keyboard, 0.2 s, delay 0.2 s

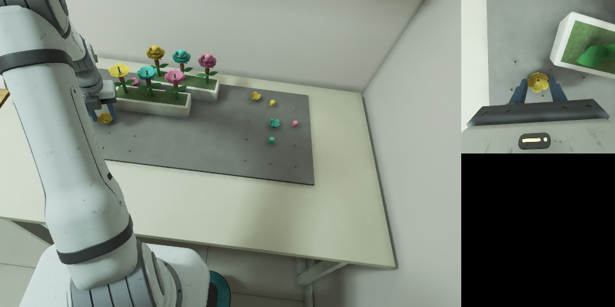R -328 703 565, 0 100 0, 97 0 23, 44. Base. Camera 738, 7 84 54, 100 -8 0

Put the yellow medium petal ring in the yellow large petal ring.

> r23 x3
